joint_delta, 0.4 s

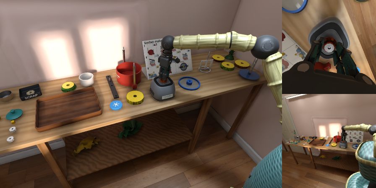R joints 139 13 32 70 -31 -78 11, 879 -148 159, 2 0 -100, -23 97 -1, 38. Torso joints 401. Base. Camera 339 680 816, 51 -57 -65, -73 -68 2

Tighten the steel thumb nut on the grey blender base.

R461551602498408461033500 T499 B500500500
